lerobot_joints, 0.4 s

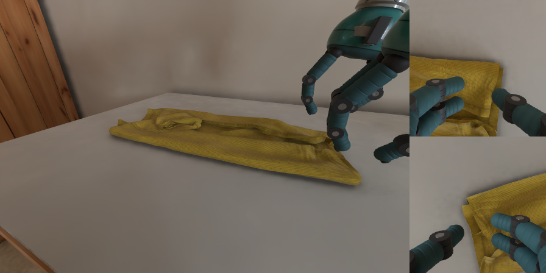R joints 131 61 -106 128 86 -54 11, 421 -69 854, 16 18 -97, 8 98 19, 27, tips 0 -23 146, 12 22 146, -12 22 147. L joints 113 17 -69 58 -97 103 -25, 543 -47 861, -5 18 -98, 0 -98 -18, 28, tips 0 23 146, 12 -22 147, -12 -22 147. Torso joints 391. Base. Head 24 26. Camera 181 37 947, 82 37 -44, 41 -91 0
{"right_j1.pos": 131.5, "right_j2.pos": 61.0, "right_j3.pos": -106.0, "right_j4.pos": 128.2, "right_j5.pos": 86.1, "right_j6.pos": -53.9, "right_j7.pos": 10.7, "right_grip.pos": 22, "right_thumb_x.pos": 0.0, "right_thumb_y.pos": -22.8, "right_thumb_z.pos": 145.6, "right_index_x.pos": 11.5, "right_index_y.pos": 21.6, "right_index_z.pos": 146.4, "right_middle_x.pos": -11.5, "right_middle_y.pos": 21.6, "right_middle_z.pos": 146.9, "left_j1.pos": 113.4, "left_j2.pos": 17.3, "left_j3.pos": -69.1, "left_j4.pos": 58.2, "left_j5.pos": -97.1, "left_j6.pos": 103.4, "left_j7.pos": -25.4, "left_grip.pos": 22, "left_thumb_x.pos": 0.0, "left_thumb_y.pos": 23.0, "left_thumb_z.pos": 145.6, "left_index_x.pos": 11.5, "left_index_y.pos": -21.5, "left_index_z.pos": 146.8, "left_middle_x.pos": -11.5, "left_middle_y.pos": -21.9, "left_middle_z.pos": 146.9, "t1.pos": 391.1, "forward.pos": 0.0, "left.pos": 0.0, "turn_left.pos": 0.0, "pan.pos": 24.0, "tilt.pos": 25.8}

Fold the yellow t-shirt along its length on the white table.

{"right_j1.pos": 131.0, "right_j2.pos": 61.6, "right_j3.pos": -106.5, "right_j4.pos": 129.3, "right_j5.pos": 83.7, "right_j6.pos": -52.3, "right_j7.pos": 8.5, "right_grip.pos": 22, "right_thumb_x.pos": 0.0, "right_thumb_y.pos": -22.9, "right_thumb_z.pos": 145.6, "right_index_x.pos": 11.5, "right_index_y.pos": 21.9, "right_index_z.pos": 146.8, "right_middle_x.pos": -11.5, "right_middle_y.pos": 21.7, "right_middle_z.pos": 146.8, "left_j1.pos": 114.3, "left_j2.pos": 13.0, "left_j3.pos": -70.5, "left_j4.pos": 52.2, "left_j5.pos": -98.0, "left_j6.pos": 103.2, "left_j7.pos": -27.0, "left_grip.pos": 22, "left_thumb_x.pos": 0.0, "left_thumb_y.pos": 23.1, "left_thumb_z.pos": 145.6, "left_index_x.pos": 11.5, "left_index_y.pos": -21.6, "left_index_z.pos": 146.7, "left_middle_x.pos": -11.5, "left_middle_y.pos": -21.5, "left_middle_z.pos": 146.8, "t1.pos": 391.5, "forward.pos": 0.0, "left.pos": 0.0, "turn_left.pos": 0.0, "pan.pos": 24.0, "tilt.pos": 25.8}
